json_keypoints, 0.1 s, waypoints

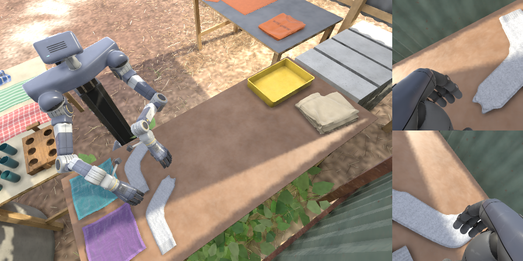R 678 -198 938, -2 7 -100, 95 31 0, 49, tips 15 15 124, 21 79 125, 4 78 126, -12 79 122, -27 81 109. L 641 -2 937, 2 -8 -100, -100 -6 -1, 48, tips 15 -15 124, 21 -78 126, 4 -79 125, -13 -79 122, -27 -81 109. Base. Camera 1164 -117 1959, -43 32 -84, 70 70 -9
{"right": {"points": [680.7, -206.4, 1057.9, 645.7, -208.4, 938.1, 710.9, -187.2, 938.3], "thumb": [14.9, 14.9, 124.4], "index": [20.9, 78.6, 125.4], "middle": [4.3, 78.5, 125.5], "ring": [-12.2, 79.3, 121.5], "little": [-27.3, 81.3, 108.7]}, "left": {"points": [638.9, 8.2, 1056.8, 607.2, -3.7, 936.8, 675.1, 0.6, 937.7], "thumb": [15.2, -15.5, 124.2], "index": [21.0, -78.2, 125.7], "middle": [4.0, -78.9, 125.2], "ring": [-12.7, -79.4, 121.6], "little": [-27.5, -81.0, 109.3]}, "base": [0.0, 0.0, 0.000]}

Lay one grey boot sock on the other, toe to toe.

{"right": {"points": [710.7, -202.2, 1030.0, 676.2, -204.4, 910.1, 741.6, -183.2, 910.6], "thumb": [14.8, 14.8, 124.4], "index": [21.0, 78.4, 125.4], "middle": [4.2, 79.2, 125.5], "ring": [-12.3, 79.8, 121.5], "little": [-27.3, 81.1, 108.7]}, "left": {"points": [658.2, -10.0, 1028.4, 627.1, -21.9, 908.2, 695.1, -18.1, 909.5], "thumb": [15.3, -15.2, 124.2], "index": [21.0, -77.9, 125.7], "middle": [3.9, -79.8, 125.1], "ring": [-12.8, -79.8, 121.6], "little": [-27.4, -82.4, 109.3]}, "base": [-0.1, 0.1, 0.000]}
